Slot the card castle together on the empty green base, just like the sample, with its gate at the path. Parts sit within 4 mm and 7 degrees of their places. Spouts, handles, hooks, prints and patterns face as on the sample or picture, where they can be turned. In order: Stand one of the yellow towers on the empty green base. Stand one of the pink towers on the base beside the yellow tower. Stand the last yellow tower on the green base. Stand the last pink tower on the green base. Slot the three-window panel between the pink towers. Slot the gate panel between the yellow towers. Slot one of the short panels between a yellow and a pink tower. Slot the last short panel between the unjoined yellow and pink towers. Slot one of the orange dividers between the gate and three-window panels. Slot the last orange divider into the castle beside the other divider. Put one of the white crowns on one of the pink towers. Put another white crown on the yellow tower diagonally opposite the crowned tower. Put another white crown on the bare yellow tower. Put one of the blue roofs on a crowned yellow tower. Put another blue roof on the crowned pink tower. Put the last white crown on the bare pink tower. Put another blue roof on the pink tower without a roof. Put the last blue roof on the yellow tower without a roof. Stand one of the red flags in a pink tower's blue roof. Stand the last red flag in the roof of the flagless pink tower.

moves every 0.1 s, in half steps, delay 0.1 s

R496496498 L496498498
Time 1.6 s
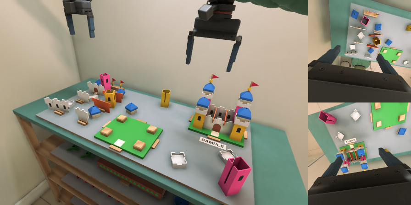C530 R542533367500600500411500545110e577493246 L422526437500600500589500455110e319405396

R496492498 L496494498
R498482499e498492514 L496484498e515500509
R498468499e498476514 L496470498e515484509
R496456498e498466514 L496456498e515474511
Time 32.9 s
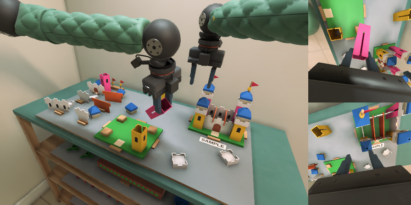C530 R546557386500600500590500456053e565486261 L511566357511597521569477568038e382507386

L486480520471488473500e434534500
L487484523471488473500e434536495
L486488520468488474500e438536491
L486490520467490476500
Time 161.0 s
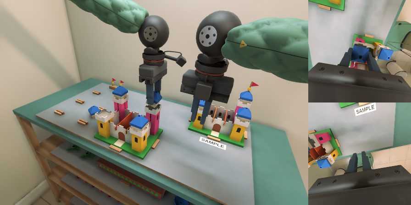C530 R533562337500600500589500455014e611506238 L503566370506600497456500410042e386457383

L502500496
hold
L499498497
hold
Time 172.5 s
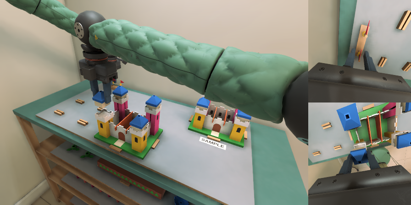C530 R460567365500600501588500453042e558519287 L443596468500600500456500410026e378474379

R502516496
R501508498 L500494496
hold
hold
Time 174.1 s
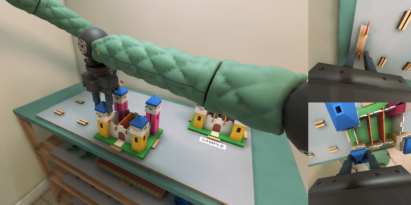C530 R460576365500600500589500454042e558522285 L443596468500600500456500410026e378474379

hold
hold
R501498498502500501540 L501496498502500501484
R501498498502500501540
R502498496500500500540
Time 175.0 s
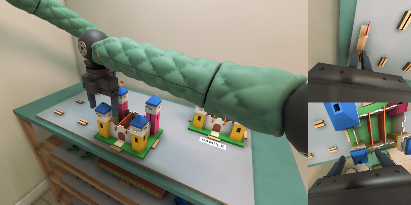C530 R460576365500600501589500454100e558522284 L443596468500600500456500410011e378474379

R502462496 L500460496
R505440494 L503434488
R517424488 L510414474498500499500e484462506
R549424470 L520406443e469448505
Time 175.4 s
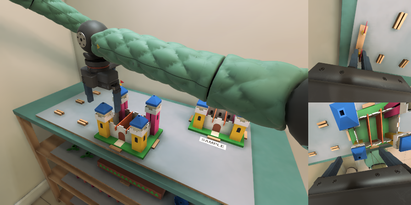C530 R460569365500600501589500454110e560520286 L443589467500600501456500410011e373469380

R585438451 L530408412500500500500e458448500
R608454438 L537416392e462454500
R617468433 L541426384e472464498
R623482432498500499500 L541436380e478472496
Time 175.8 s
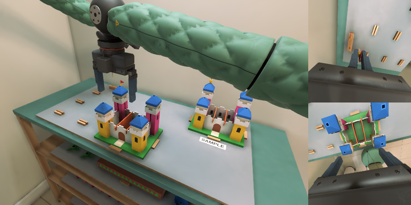C530 R473556357500600501589501453110e576515278 L448571453500600501456501410011e360454380

R622488433 L540442382e486476498
R622496433 L540446377e496482500
R617498433e580482405 L540448377e499482502
R614502436 L543446375e509484504
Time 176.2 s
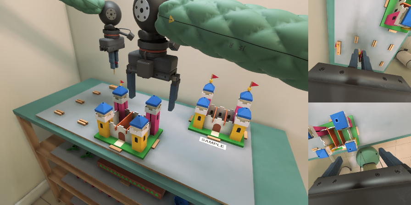C530 R503553341500600501589500454110e597510258 L458557424500600501456501410011e352446378

R600512441 L541454374e511488505
R578518457e540484433 L540460386500498500500e521490508
R549530470 L533476401e527500508
R526530486 L525494423497500501500e529506509
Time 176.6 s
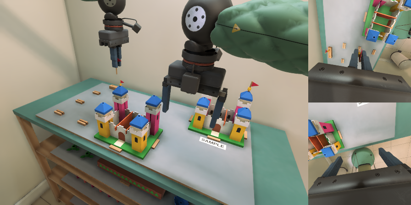C530 R524555330500600501589500454110e612507237 L466547401500600501456501410011e351441378

R507526494 L516514446e529514509
R498512499 L509518471
R498504499500500500500 L502518490
L499514497
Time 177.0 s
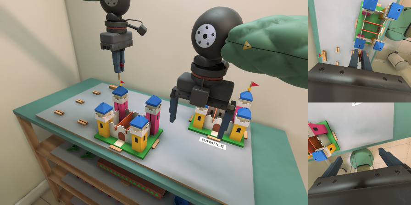C530 R529561328500600500589500454110e612507233 L471548386500600501456500410011e355442379

L500504496
L500498496
hold
hold
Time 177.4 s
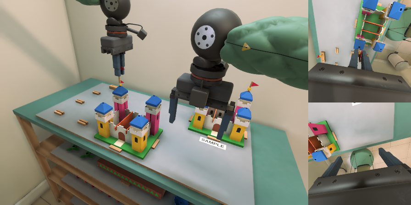C530 R528561328500600500589500453110e612507233 L471550386500600500456500410011e355443379

hold
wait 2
R499498497
R498500499 L499498497
L499500497
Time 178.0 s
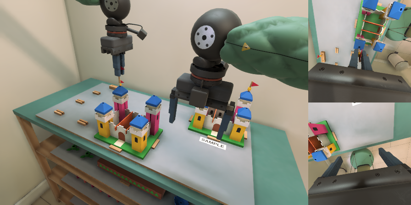C530 R528561328500600500589500454110e612507233 L471550386500600500456500410011e355443379

hold
hold
hold
L501502498497500496500
L501508498495502496500
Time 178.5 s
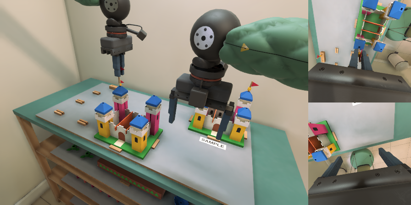C530 R528562328500600500589500454110e612507233 L471551386500600500456500410011e355444379

L499514497495502497500
L501518498496502498500
L501522498
L500522496
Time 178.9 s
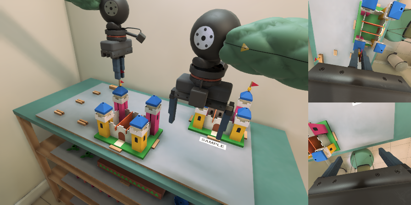C530 R528562328500600500589500454110e612507233 L471554386502600497455498411011e355446379

L500520496
L501520498
L501516498
L500512496
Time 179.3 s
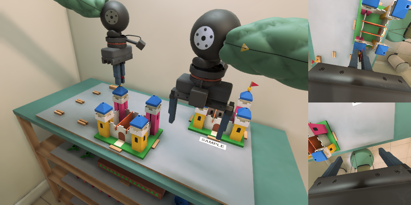C530 R528562328500600500589500454110e612507233 L471559386502600497455498411011e356449379

Le514502504
hold
L501500498
hold
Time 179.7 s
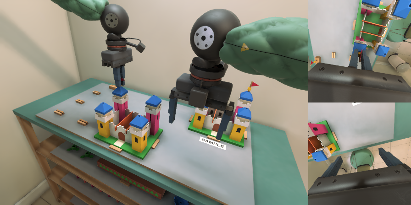C530 R528562328500600500589500454110e612507233 L471561386503600497455498411011e356449379

hold
hold
L499500497498500499515
L500498496
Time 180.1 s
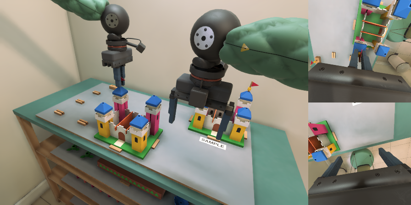C530 R528562328500600500589500454110e612507233 L471561386502600497455498411011e357449379

hold
L501494498
L501494498
L501492498
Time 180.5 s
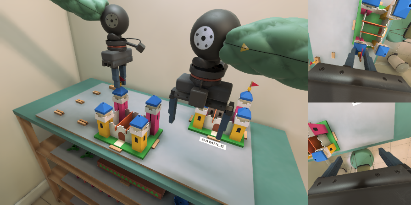C530 R528562328500600500589500454110e612507233 L471561386503600496455497411026e356449379

L501482498502500501500
L501466498
L501442498
L498430504
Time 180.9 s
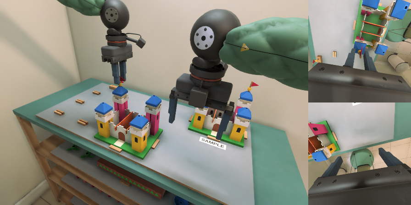C530 R528562328500600500589500454110e612507233 L471557387503600496455498411026e355448379

L493442530502500501500e497476501
L486468558e505484503
L482494591502498501500e514500504
L477520611502498501500e522516506
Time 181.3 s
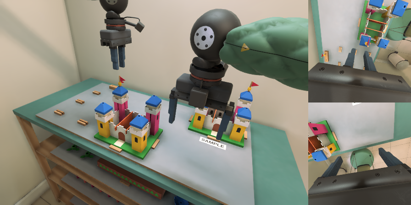C530 R528561328500600500589500454110e612507233 L469546396502600497455498411026e352442378

L475536619504500502500e530522507
L474544621504500502500e537528511
R500498496 L472550622504500502500e544538510
L474550618504500502500e550544510
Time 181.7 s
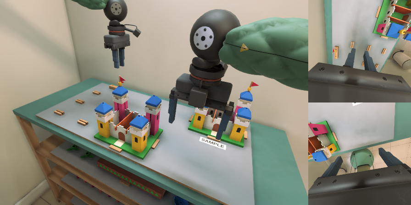C530 R528562328500600500589500454110e612507233 L463556423501600498456499410026e355445379

L475550614e561544511
L475560610504498502500e568558510
L478556604e574558508
L481558588e577562505
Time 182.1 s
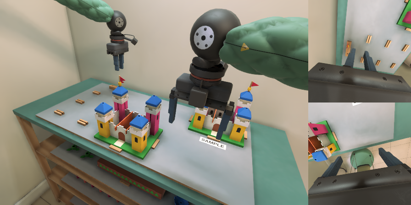C530 R528561328500600500589500453110e612507233 L458566446500600499456499410026e364453381

L487556567e574560502
L492550540e566554500
L495538515
L497524501
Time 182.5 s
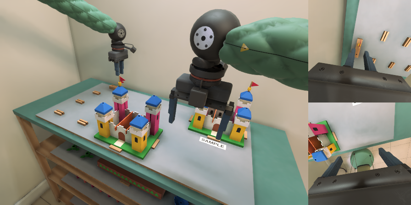C530 R528562328500600500589500454110e612507233 L455580462500600500457500410026e375463381

L500510496
L502502496
hold
hold
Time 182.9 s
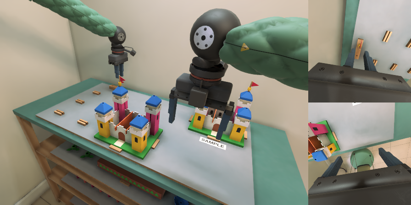C530 R528561328500600500589500454110e612507233 L455583462500600500456500410026e376466381

hold
hold
hold
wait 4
L503506495500502500500
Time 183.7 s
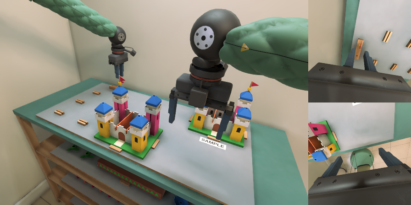C530 R528562328500600500589500454110e612507233 L455583462500600500456500410026e377466381

L505522494
L503540495
L500550496
L499544497e552544493
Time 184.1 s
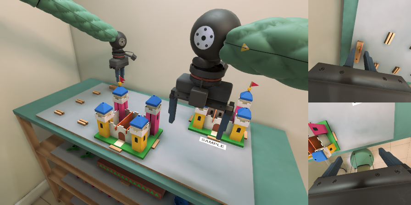C530 R528562328500600500589500453110e612507233 L455588462500600500456500410026e379470380

L502528496
L501508498
hold
hold
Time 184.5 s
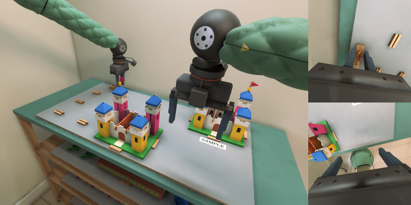C530 R528562328500600500589500454110e612507233 L455596462500600500456500410026e383474380

hold
hold
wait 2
L499494497500500500484
hold
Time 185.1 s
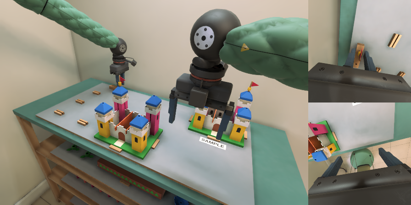C530 R528562328500600500589500454110e612507233 L455596462500600500456500410026e383474379

hold
hold
hold
hold
L502488496
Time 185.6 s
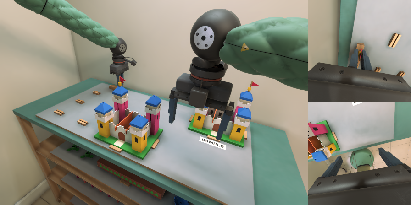C530 R528562328500600500589500454110e612507233 L455596462500600500456500410011e383474379

L502472496
L503448493
L505426485
L518414462e485456508
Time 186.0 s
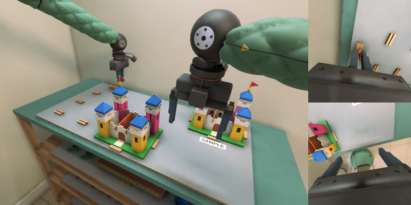C530 R528562328500600500589500454110e612507233 L456588461500600500456500410011e380470380

L535414430e483450508
L549422406e485456504
L555430393e493462506
L558438386e502470505
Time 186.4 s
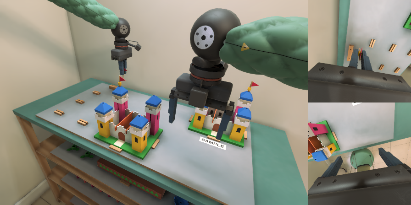C530 R528561328500600500589500453110e612507233 L464571445500600501456501410011e370457381

L559444384e511474505
L561446383e522480506
L560452380e528488506
L560454380e534488507
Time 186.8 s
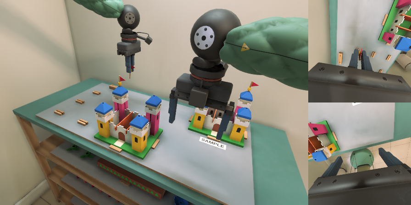C530 R528562328500600500589500454110e612507233 L475560424500600501456501410011e368449382

L560454380e542486509
L560456380e547488509
L562458377e551492509
L560462382e560494508
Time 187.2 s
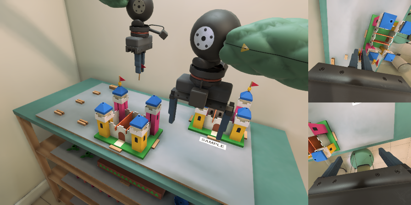C530 R528562328500600500589500454110e612507233 L490550395500600501456501410011e373444383

L554472395
L544486415
L531504435
L518516457
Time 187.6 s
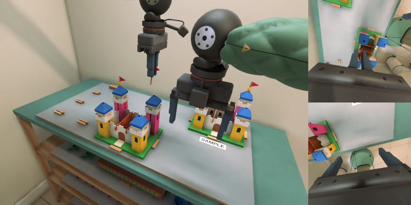C530 R529562328500600500589500454110e612507233 L501545374500600501456500410011e383442385

L507520481
L500516496
L496508498
L498502499
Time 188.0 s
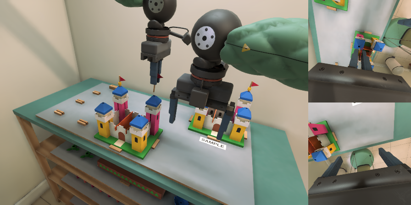C530 R528562328500600500589500454110e612507233 L503550370500600500456500410011e387445385

hold
hold
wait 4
L496498498
L496498500
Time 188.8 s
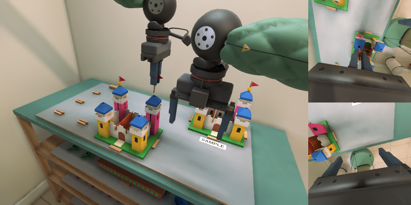C530 R529562328500600500589500453110e612507233 L503550370500600500456500410011e387446385

hold
L498498499
hold
hold
L499502497500502496500
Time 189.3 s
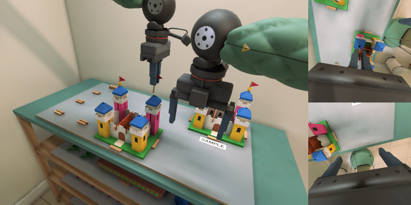C530 R528562328500600500589500454110e612507233 L503550370500600500456500410011e387446385

L501508498497502492500
L498516499497500492500e496518498
L498522499497500492500e501518498
L499524497e505524498
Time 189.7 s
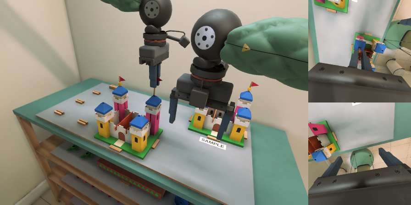C530 R528561328500600500589500454110e612507233 L503553370505600498455501411011e385447384

L499524497e512522499
L499520497e512520499
L499520497e512520499
L499518497
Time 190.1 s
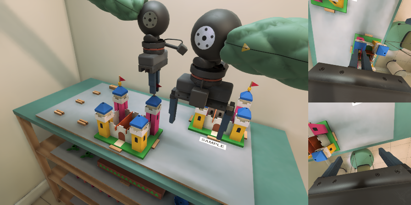C530 R529562328500600500589500454110e612507233 L503559370506600498455501411011e385451384

L498512499
L498504499
hold
hold
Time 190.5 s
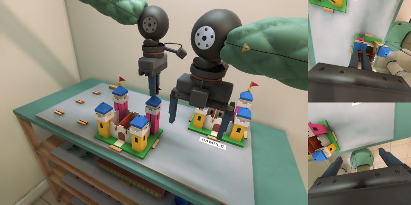C530 R528561328500600500589500454110e612507233 L503561370507600498455501411011e385452384

L498502499500500500540
L498500499500500500540
L499498497500500500540
L499494497500500500540
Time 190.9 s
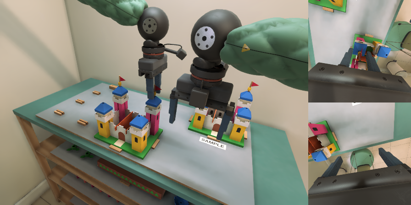C530 R529562328500600500589500454110e612507233 L503561371507600498455501411050e385453384

L499494497502500501540
L499492497502500501530
L499480497
L498460499
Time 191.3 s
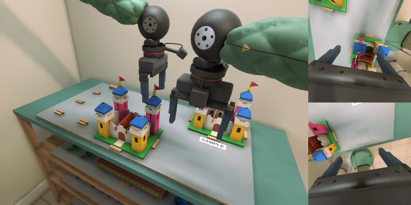C530 R528562328500600500589500454110e612507233 L503561370506600498455501411109e386452384

L498432504
L499414513e492458503
L500416547501500503500e501458503
L503430583500500504500e510464502
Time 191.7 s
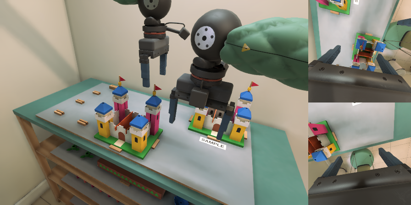C530 R528561328500600500589500454110e612507233 L503545373506600498455501411109e383445384

L505456613502500505500
L508474630502500505500
L507492631502500505500e539510503
L504506614502500505500e547510502
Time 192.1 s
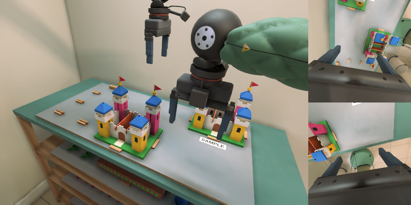C530 R528562328500600500589500453110e612507233 L505537396502600499455500411109e384439385

L502520585
L501532554
L498534528
L499524506
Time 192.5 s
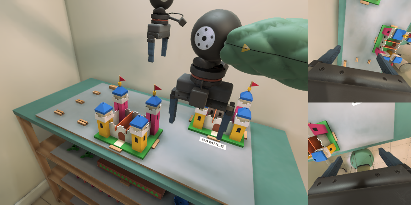C530 R528562328500600500589500454110e612507233 L506543417500600499455499411109e390442385

L499514497
L499506497
hold
hold
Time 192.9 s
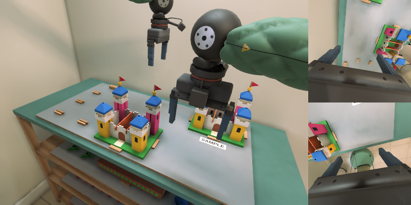C530 R528562328500600500589500454110e612507233 L506546417500600500455500411109e391445385

hold
hold
hold
hold
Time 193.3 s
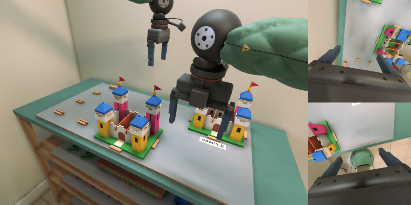C530 R528562328500600500589500454110e612507233 L506546417500600500455500411109e391445385

hold
hold
hold
hold
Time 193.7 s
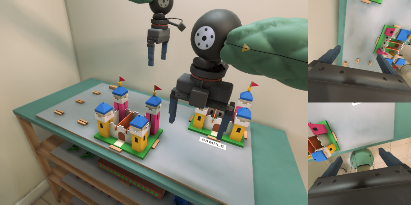C530 R528562328500600500589500454110e612507233 L506546417500600500455500411109e391445385

done
